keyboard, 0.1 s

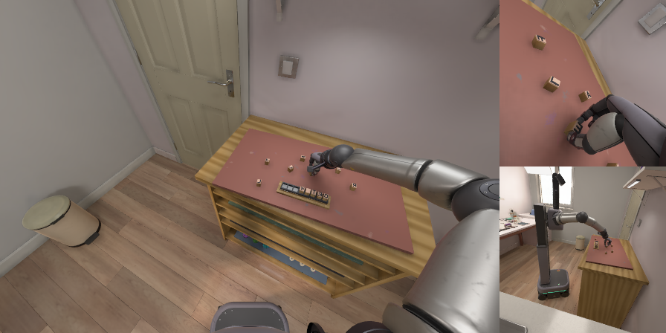R 254 540 465, 0 100 0, -7 0 100, 8, tips 13 24 104, 13 53 105, 5 37 61, -8 34 54. Base. Head 0 48. Camera 1432, 0 74 67, 100 0 0

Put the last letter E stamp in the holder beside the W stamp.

> x8 thumb 0 1 0 index 0 -1 0 middle 0 0 -1
